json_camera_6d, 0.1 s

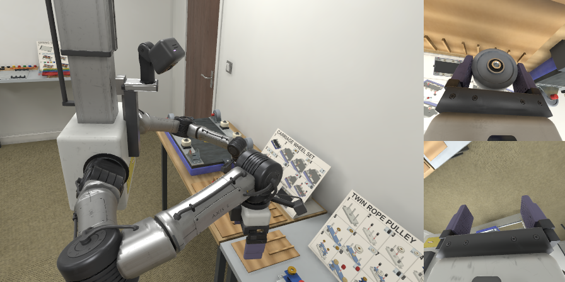R 81 215 671, -7 88 46, 12 47 -88, 94. L 159 164 1497, 22 80 56, -39 -45 80, 75. Base. Camera 932, 7 -88 -46
{"right": {"position": [0.081, 0.215, 0.671], "rotation": [0.990, 0.003, 0.138, 0.120, 0.467, -0.876], "gripper": 0.094}, "left": {"position": [0.159, 0.164, 1.497], "rotation": [-0.895, 0.395, -0.207, -0.385, -0.451, 0.805], "gripper": 0.075}, "base": [0.000, 0.000, 0.000]}

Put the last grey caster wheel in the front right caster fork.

{"right": {"position": [0.081, 0.215, 0.671], "rotation": [0.990, 0.004, 0.138, 0.120, 0.466, -0.877], "gripper": 0.094}, "left": {"position": [0.111, 0.131, 1.520], "rotation": [-0.896, 0.391, -0.211, -0.386, -0.452, 0.804], "gripper": 0.066}, "base": [0.000, 0.000, 0.000]}
